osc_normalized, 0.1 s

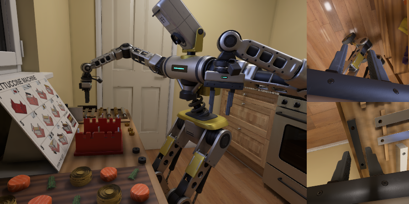R 435 -500 70, 0 0 -100, 34 94 0, 30. L 220 340 197, 0 0 -100, 64 -77 0, 40. Base. Camera 709 703 341, -53 -82 -22, -84 54 5

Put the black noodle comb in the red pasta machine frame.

[0.000, 0.000, 0.000, 0.002, 0.003, 0.000, 0.46, 0.000, 0.000, 0.000, 0.000, 0.000, 0.000, 0.28, 0.000, 0.000, 0.000]
